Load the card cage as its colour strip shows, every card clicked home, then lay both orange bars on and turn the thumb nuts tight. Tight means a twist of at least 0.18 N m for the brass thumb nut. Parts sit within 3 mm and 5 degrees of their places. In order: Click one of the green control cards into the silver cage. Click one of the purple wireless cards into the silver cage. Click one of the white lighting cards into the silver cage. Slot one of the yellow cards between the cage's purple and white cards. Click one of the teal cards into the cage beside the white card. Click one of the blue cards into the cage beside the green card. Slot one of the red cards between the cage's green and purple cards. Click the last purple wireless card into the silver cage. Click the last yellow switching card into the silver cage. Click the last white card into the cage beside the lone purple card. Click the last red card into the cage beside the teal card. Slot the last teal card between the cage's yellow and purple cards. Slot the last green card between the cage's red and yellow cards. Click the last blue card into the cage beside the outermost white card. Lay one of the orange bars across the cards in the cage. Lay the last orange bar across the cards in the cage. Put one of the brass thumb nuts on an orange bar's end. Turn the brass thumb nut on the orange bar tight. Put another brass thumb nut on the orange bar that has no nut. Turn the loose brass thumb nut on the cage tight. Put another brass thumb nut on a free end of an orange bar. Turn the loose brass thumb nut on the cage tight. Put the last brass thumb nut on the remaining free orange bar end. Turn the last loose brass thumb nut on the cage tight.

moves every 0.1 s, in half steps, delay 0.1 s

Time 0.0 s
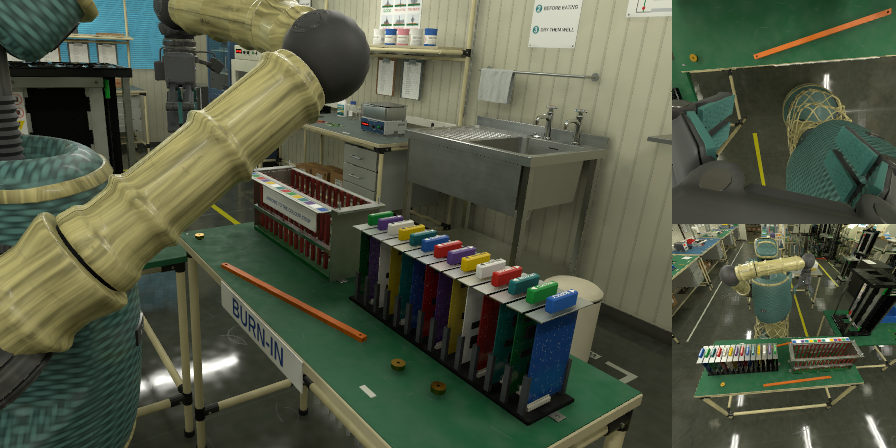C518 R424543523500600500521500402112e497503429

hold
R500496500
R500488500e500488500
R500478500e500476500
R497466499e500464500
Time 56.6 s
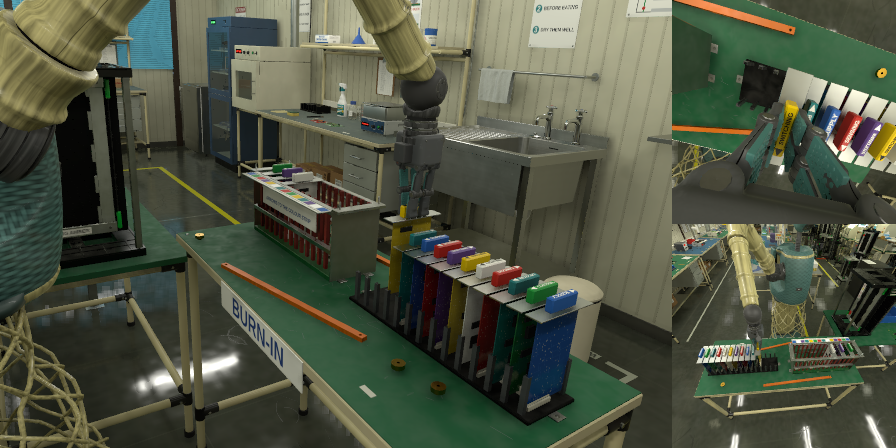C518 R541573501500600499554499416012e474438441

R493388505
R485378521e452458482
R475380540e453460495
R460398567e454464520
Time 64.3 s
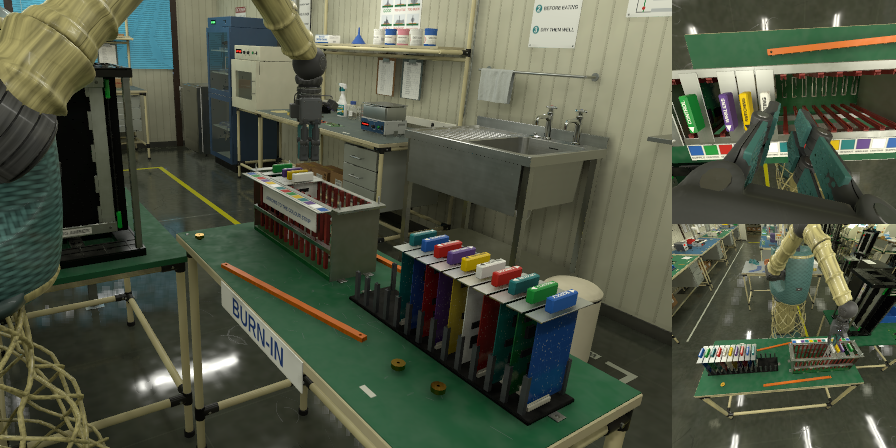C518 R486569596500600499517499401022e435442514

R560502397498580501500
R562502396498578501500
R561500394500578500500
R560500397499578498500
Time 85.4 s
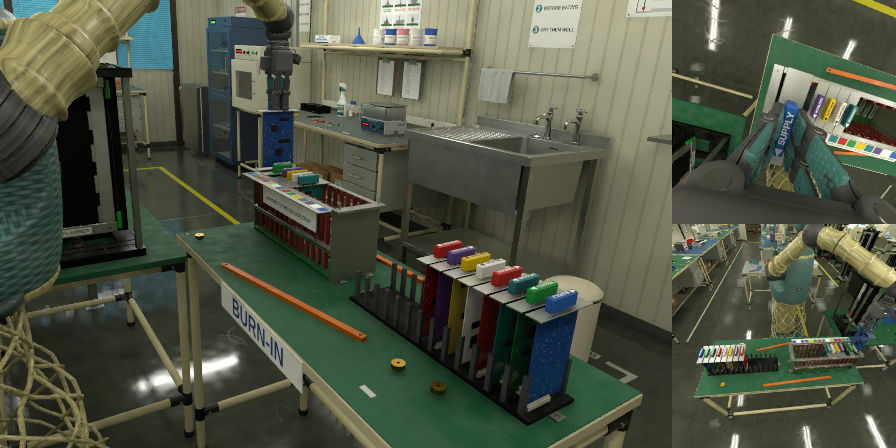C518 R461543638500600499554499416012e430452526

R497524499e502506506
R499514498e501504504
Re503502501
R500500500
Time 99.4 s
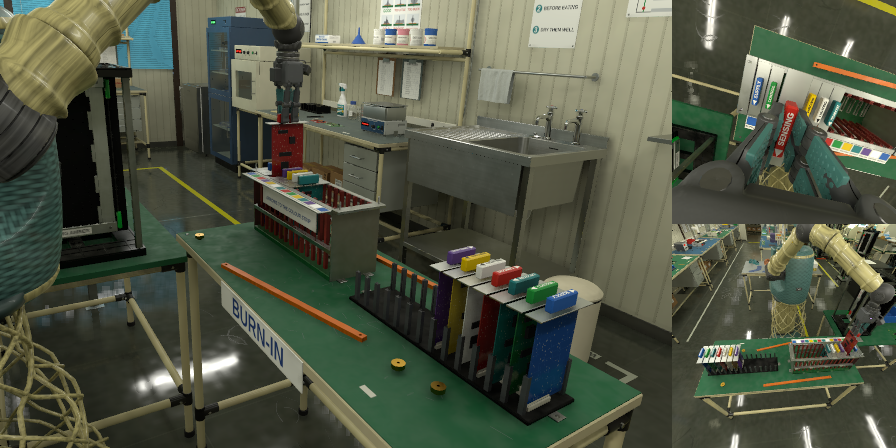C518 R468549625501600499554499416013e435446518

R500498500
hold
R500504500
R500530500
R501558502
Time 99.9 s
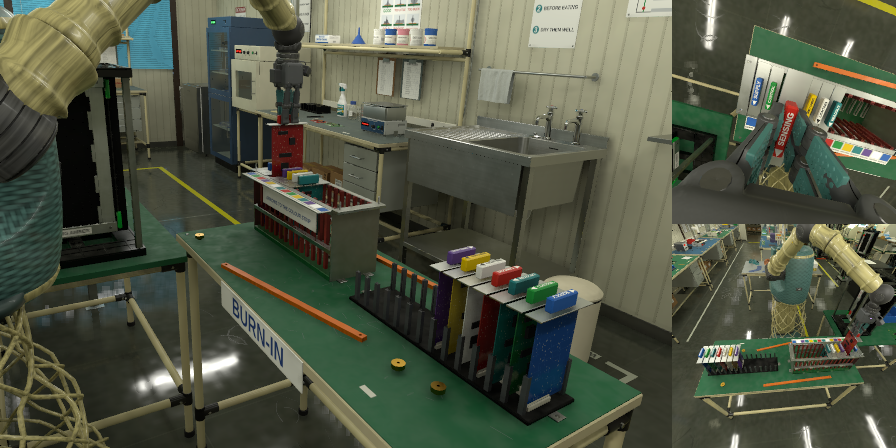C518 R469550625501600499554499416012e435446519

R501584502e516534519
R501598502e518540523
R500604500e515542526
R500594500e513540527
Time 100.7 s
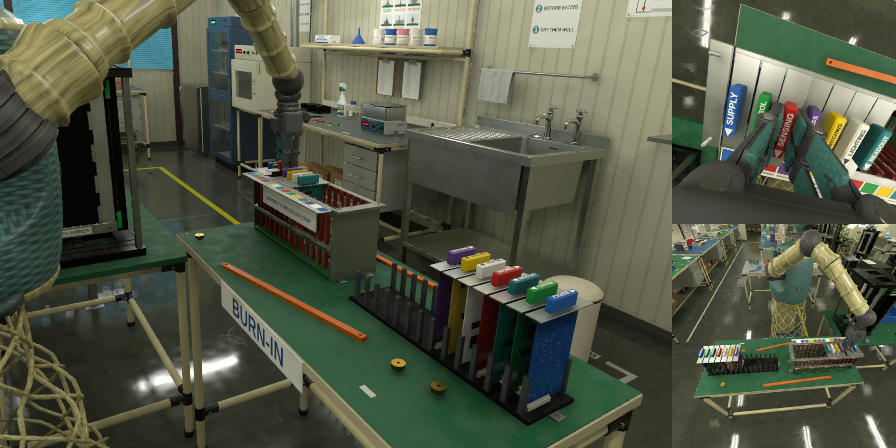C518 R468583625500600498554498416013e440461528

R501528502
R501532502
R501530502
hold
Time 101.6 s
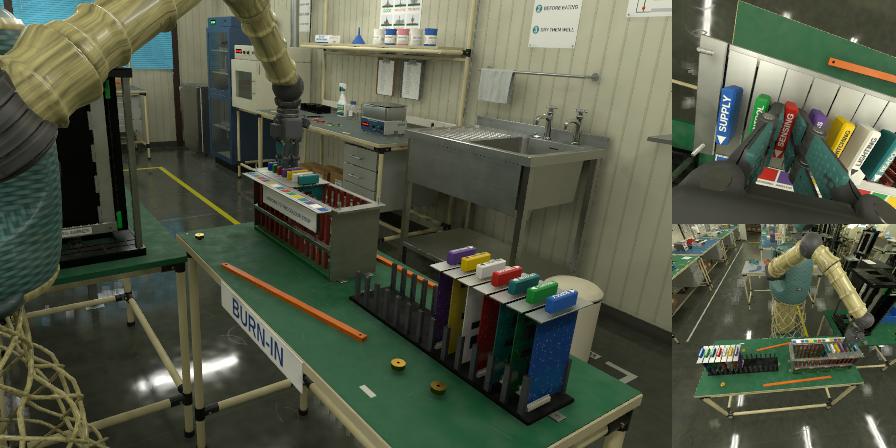C518 R468586625500600499554499416012e441462529

R501504502500500500505
hold
hold
R501500502
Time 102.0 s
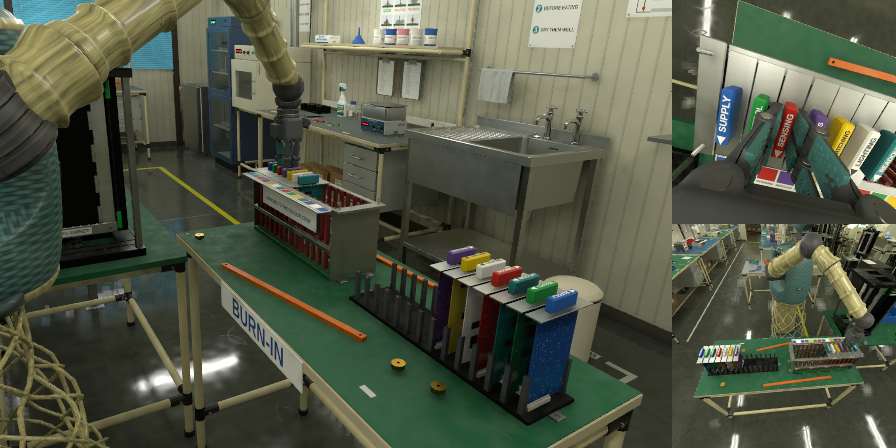C518 R469586625500600498554499416016e441462529

R500482500
R500460500
R501434497501502497500
R504428488499508498500
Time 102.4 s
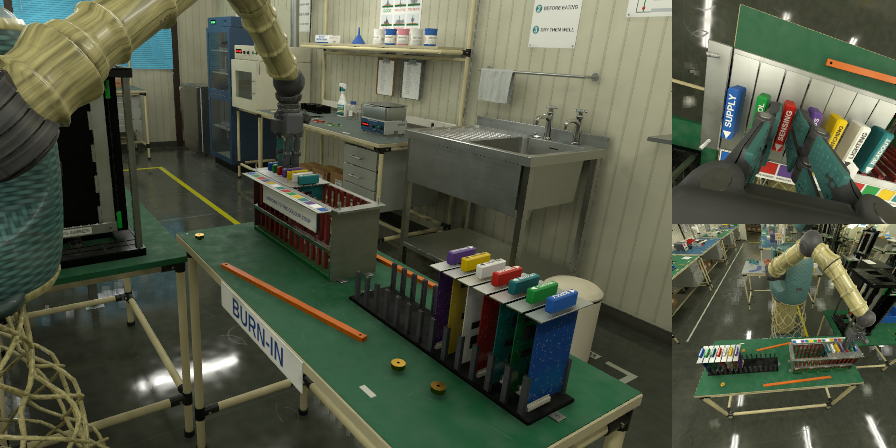C518 R469583625500600498554499416018e440460527

R521440460498524501500e500454461
R541460430500540500504
R559480406500554500500
R566492390499564503500
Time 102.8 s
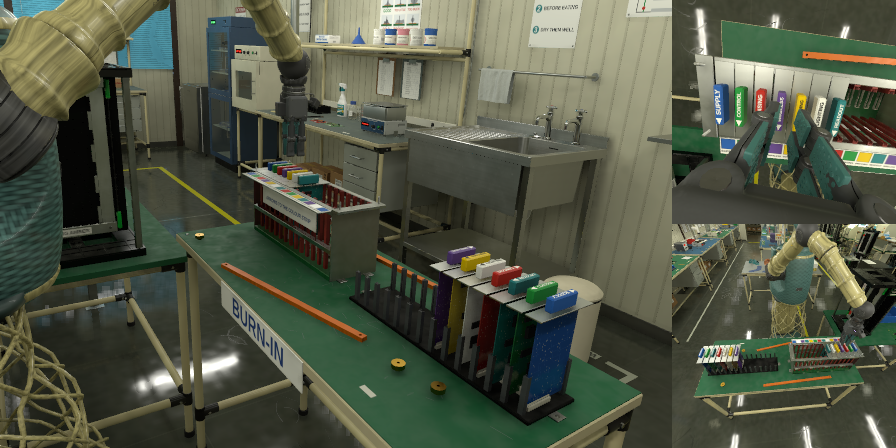C518 R473571617501600498539498408021e439450520

R567498387499566503500
R569500387498566501500
R567500387497566499500e502466456
R567500387499568498500
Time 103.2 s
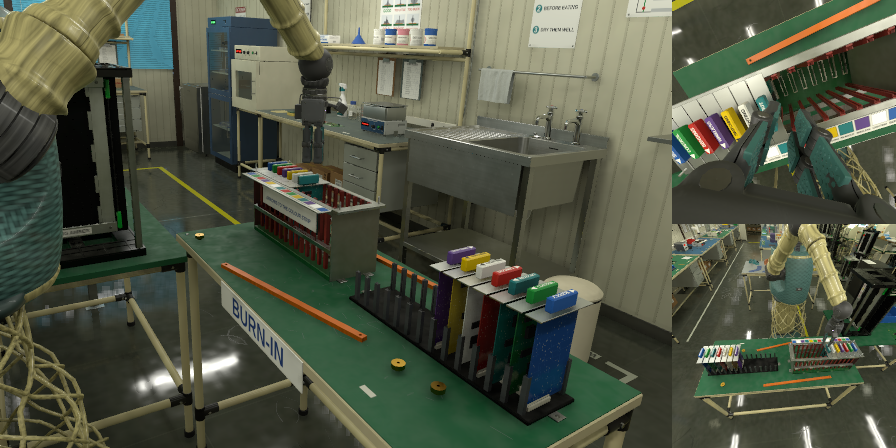C518 R488570593499600498492498400022e439440509

R568502385500568500500
R569500387498566501500
R567502387498566501500
R568500389497566499500
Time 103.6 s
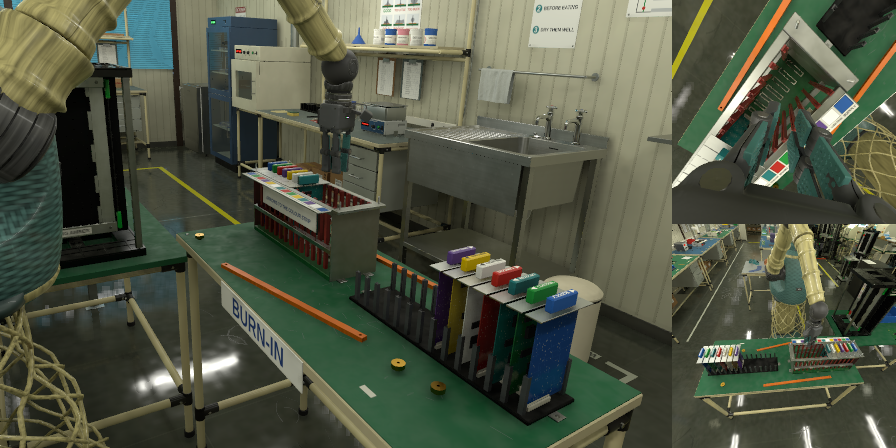C518 R504570565499600498440498420022e441434500

R567500387497566499500e509488473
R567500387499566498500
R568502385500566500500
R567502387498566501500
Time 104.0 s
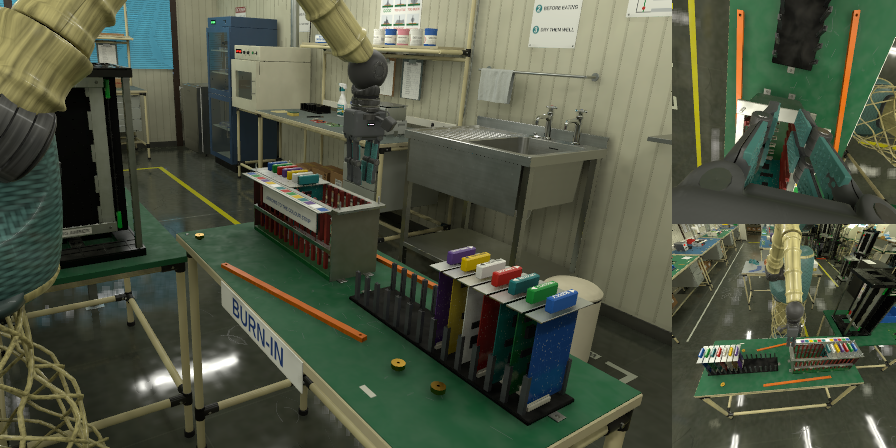C518 R519570541498600499409498460022e443432493

R568500389497566499500
R567500387499566498500
R567500387499566498500e527506481
R569502387499566498500e531510481
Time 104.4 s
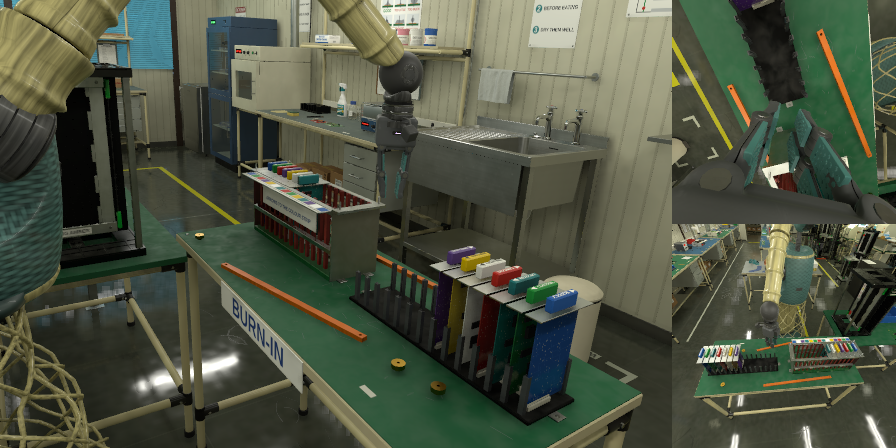C518 R533570516498600499400498509022e447432489

R567502387497566499500e533516485
R567502387497566499500e534520489
R566502390499564498500
R564504395499562498500
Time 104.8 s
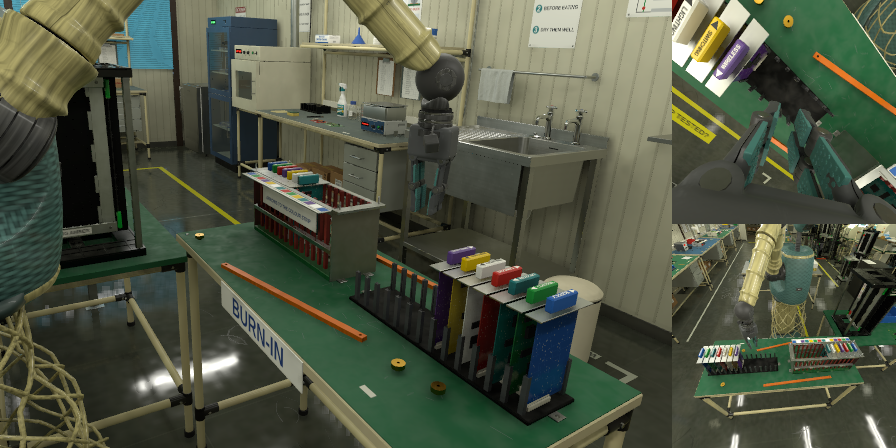C518 R548570491498600499417499555022e455435485

R554512408499554498500
R542520427499544498500
R526522457497526499500
R512522480497512499500
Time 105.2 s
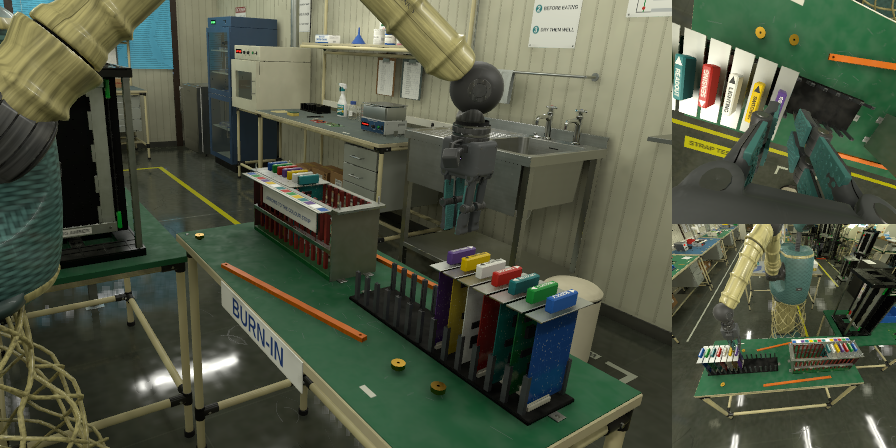C518 R559574473499600500443500582022e464440482

R504516494
R499506498500502500500
R498500501
hold
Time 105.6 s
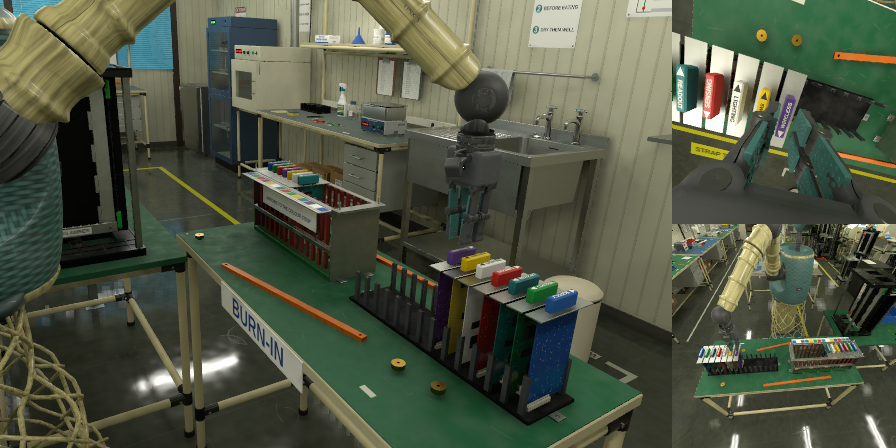C518 R560576471499600499446500584022e466443482

hold
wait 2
R498498501
hold
R499498503
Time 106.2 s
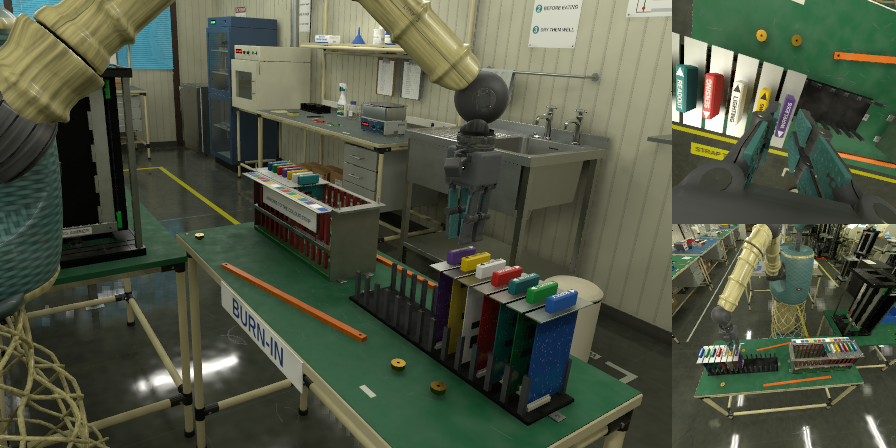C518 R560576471499600499446500584022e466443482

hold
hold
R498524501
R498548501
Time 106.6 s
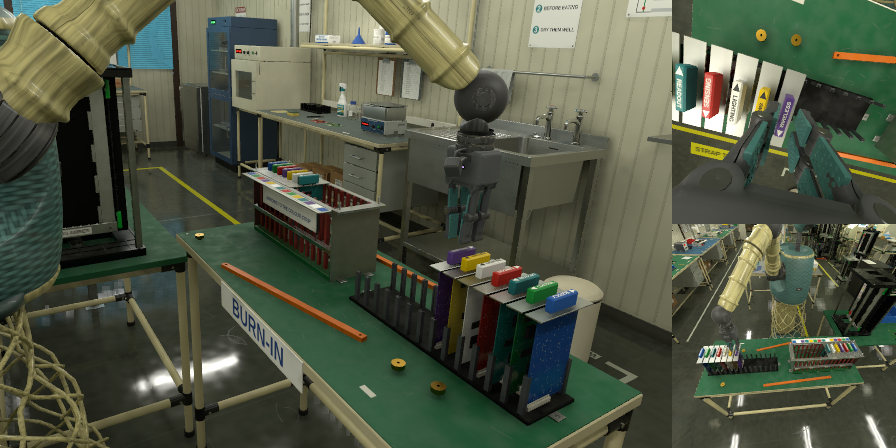C518 R560577472499600499446500584022e466443483

R500554500
R500544500
R498522501
R496506501499500498478
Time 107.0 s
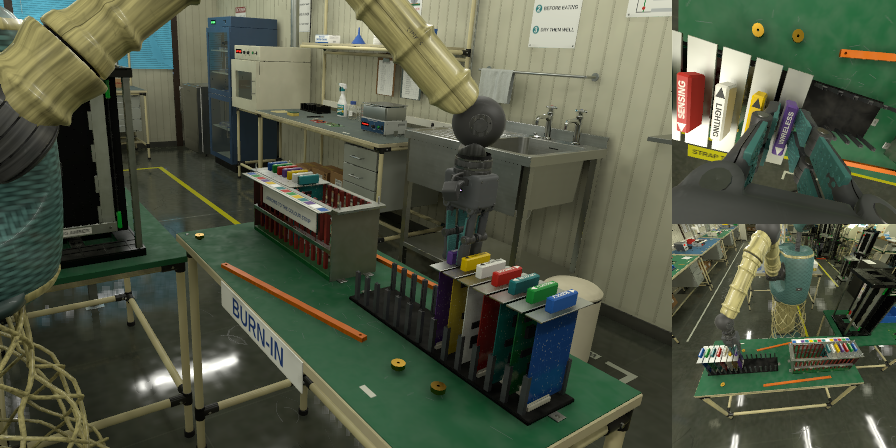C518 R560587472499600499446500584022e471448483

hold
hold
hold
R500498500
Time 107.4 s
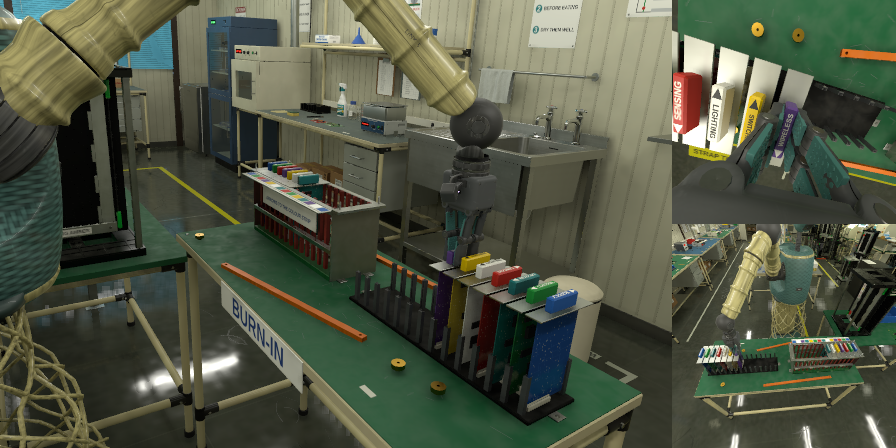C518 R560587472499600499446501584012e471448484

R500488500
R500474500
R498454501e483476490
R497442499e477470490
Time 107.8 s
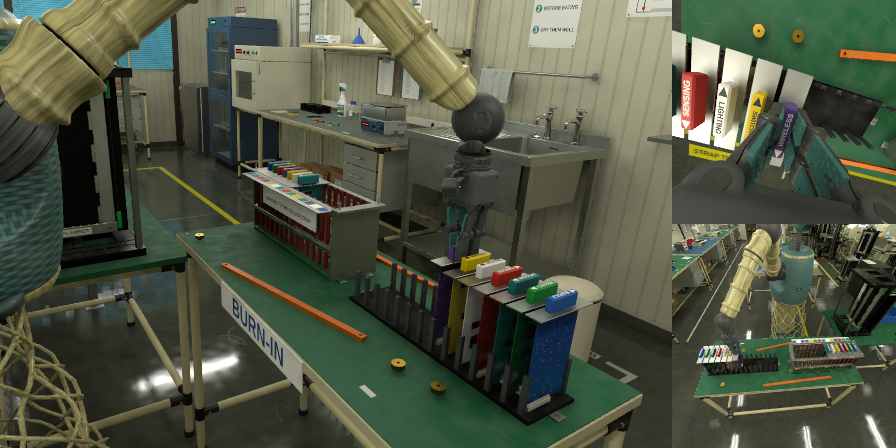C518 R560584472499600499446501584012e470447484

R497432499
R498424501
R496406506500496500500
R491390514500488500500
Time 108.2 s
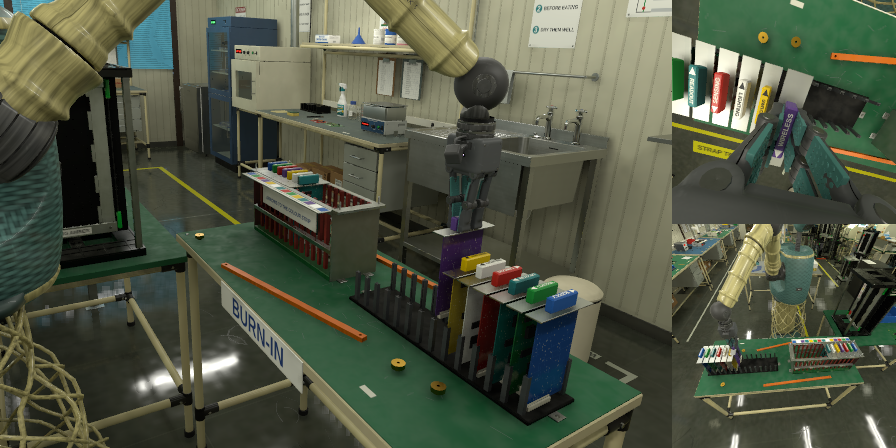C518 R560569472500600499445501584012e464440482

R480386531498468501500
R469392551498450501500
R459410570498434501500
R453430581500426500500e445454475
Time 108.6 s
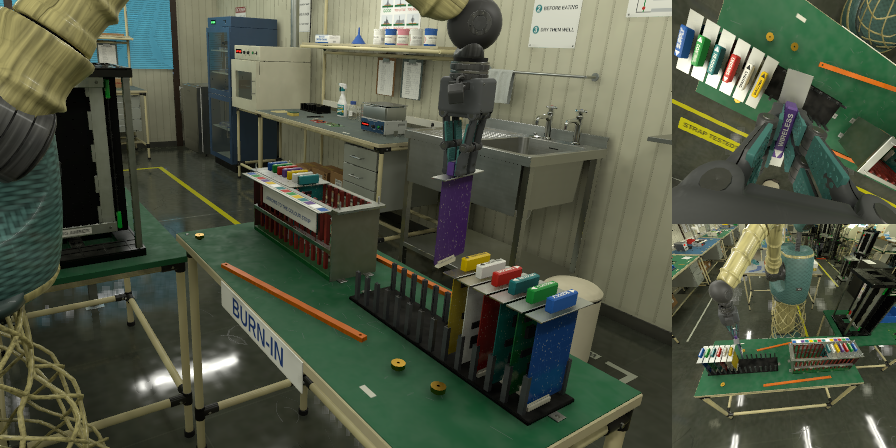C518 R556548478500600498429501570012e451430481

R450448584500422500500e456462470
R451462584500422500500e466470473
R452472586498420501500e473478476
R452478586498420501500e482482477
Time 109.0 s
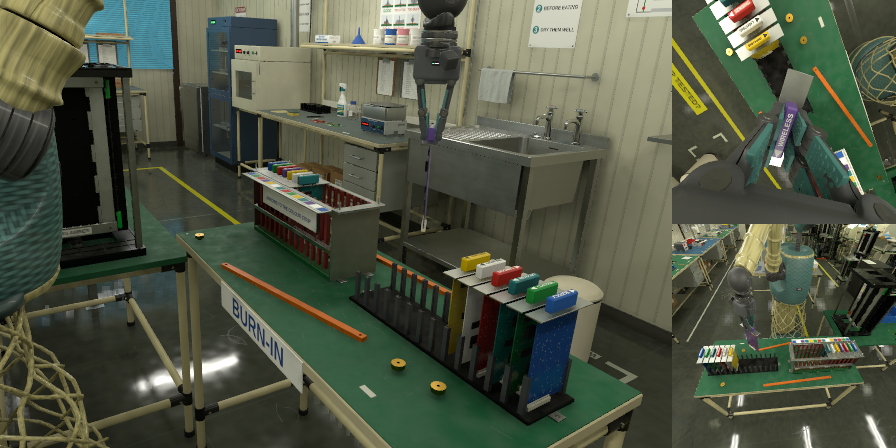C518 R546536496501600498402501521012e441422476

R451482584501422502500
R451486584501422502500
R453492581501422502500
R451496584501422502500
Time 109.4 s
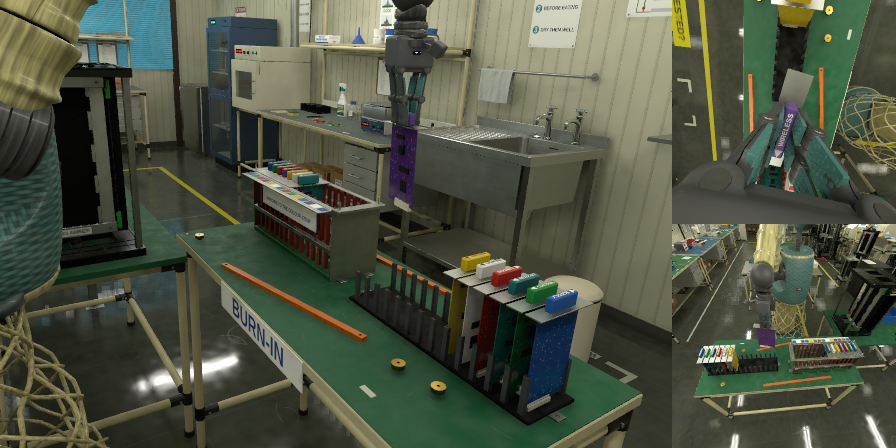C518 R534532516501600497410500455012e437418472

R452496586501420502500
R451496584500422500500e516504485
R453498581500424500500
R453498583501422502500
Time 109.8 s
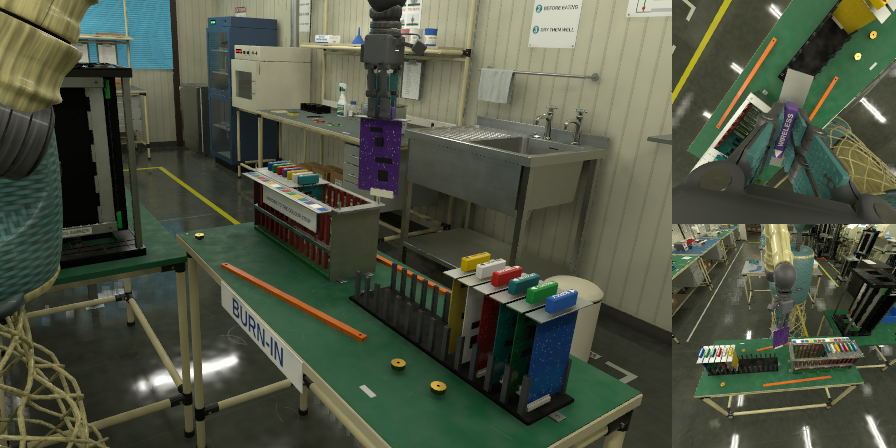C518 R524532534501600498451499413012e439418469

R451500584501422502500
R451500584501422502500
R453500581501422502500
R455500578501426502500e535520506
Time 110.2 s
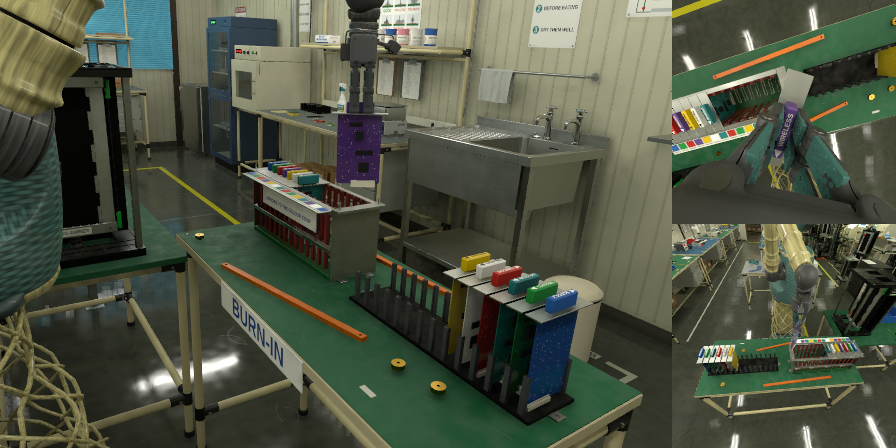C518 R514532552501600498508498400012e443421469

R460506567501436502500e532522509
R470510555501450502500e526520511
R479516534501468502500
R488516518500482500500
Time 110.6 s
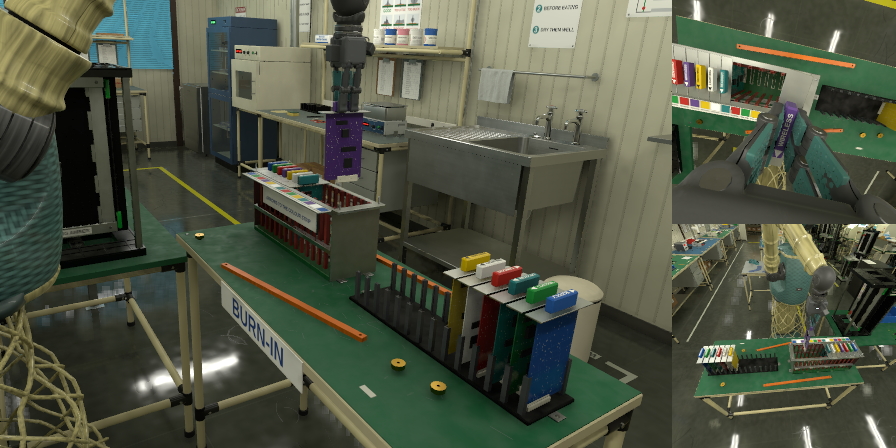C518 R507533566500600498549499413012e449425472

R494512507500492500500
R497506503
hold
hold
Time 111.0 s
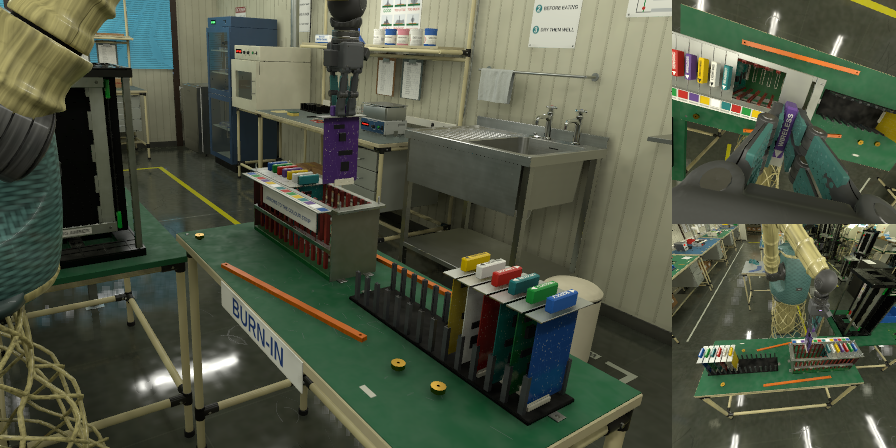C518 R506536567500600498554499416012e451426473

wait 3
R500500500500498500500
hold
R499498498
hold
hold
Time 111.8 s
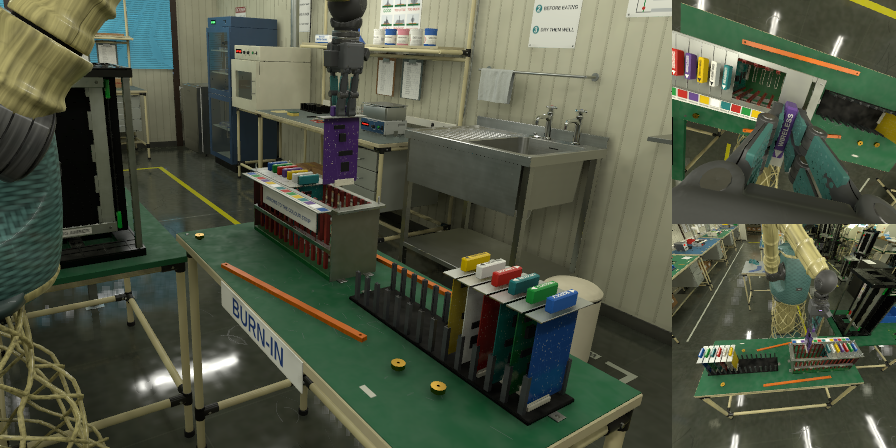C518 R506536567500600498555499416012e451427473

R498522501
R498544501
R498550501
R500542500
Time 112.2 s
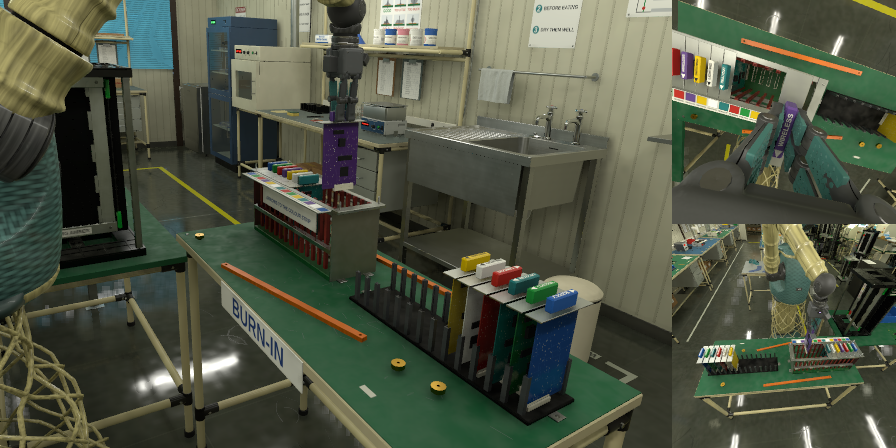C518 R505540567500600498555499416012e452428475

R500534500
R500526500
R500514500
hold
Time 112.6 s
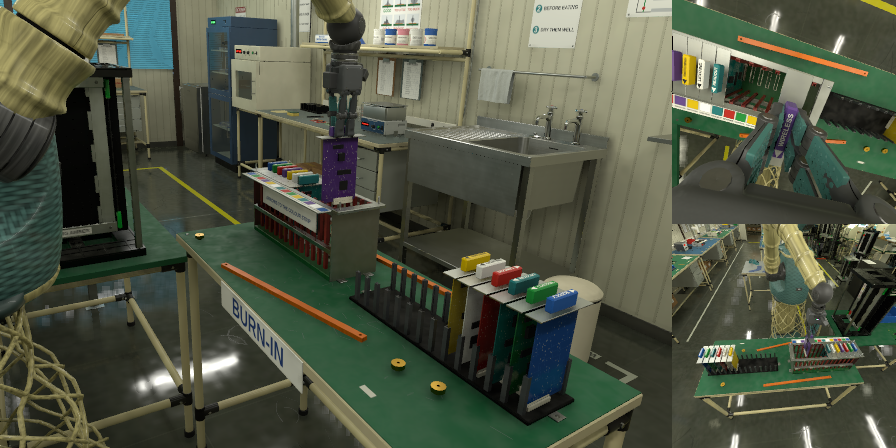C518 R506548567500600498555499416012e453430477

hold
hold
hold
R500528500
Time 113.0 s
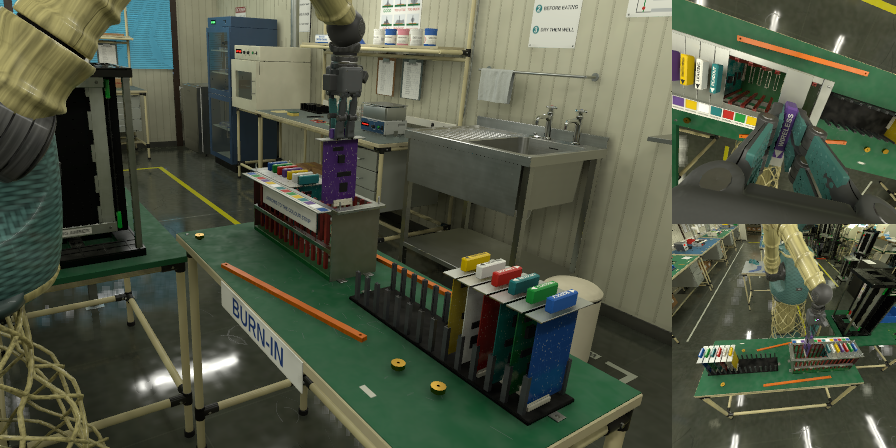C518 R505549567500600498555499416012e454430477

R500560500e521522515
R501588502
R501600502
R498602501
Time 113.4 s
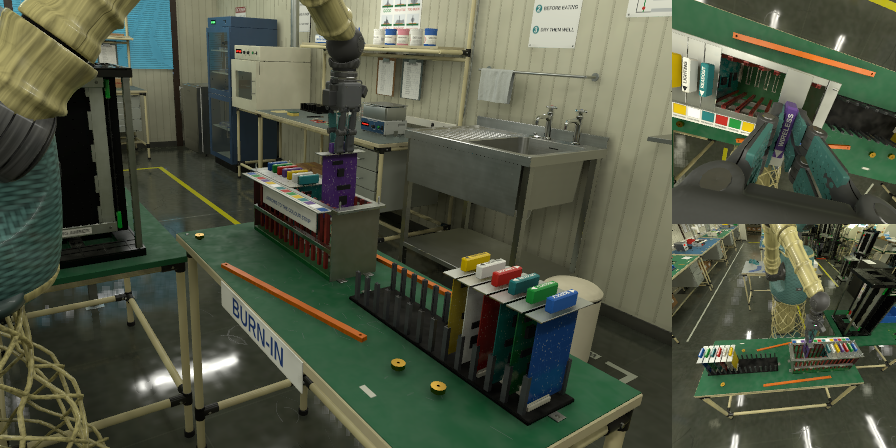C518 R506560567500600498555499416013e457434481

R498594501
R500574500
R500554500
R500540500502502499500e514520509
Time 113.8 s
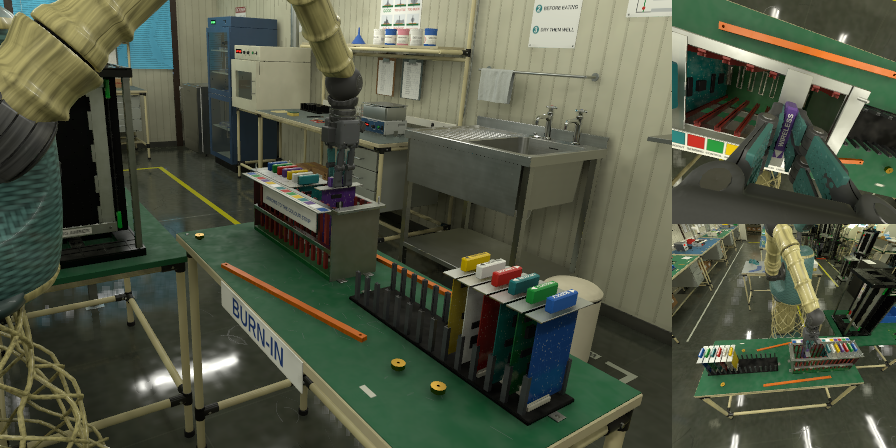C518 R505580567499600498555499416012e462442488

R500534500
R500528500
R500524500
R501522502
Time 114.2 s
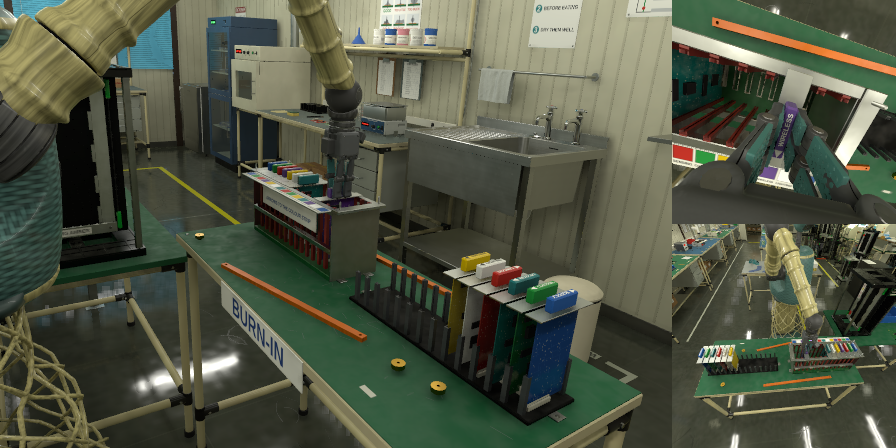C518 R505586567500600499554499416012e464445490

hold
hold
R500512500
R500504500
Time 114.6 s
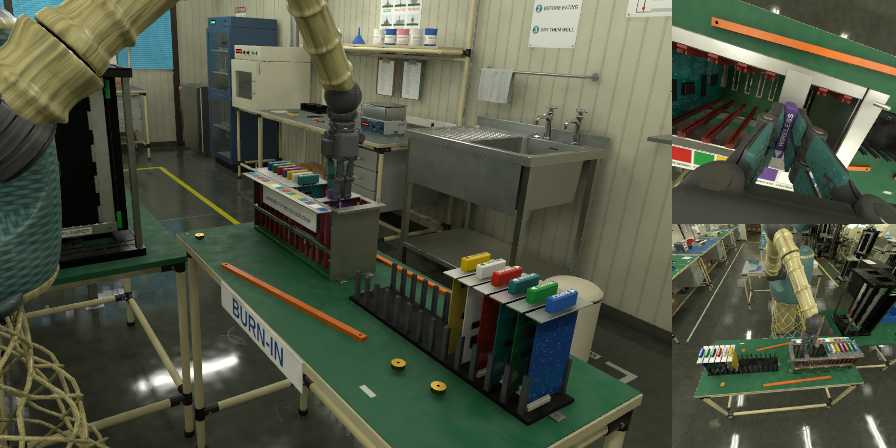C518 R505586567500600499554499416012e464446491

hold
R500504500500500500510
R501504502500500500505
hold
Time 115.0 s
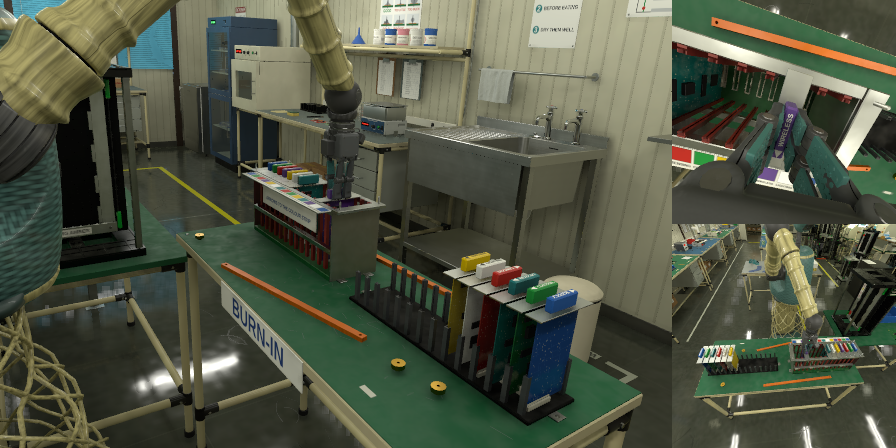C518 R505586567500600499554499416015e464445490

hold
R501500502
R501484502
R500462500
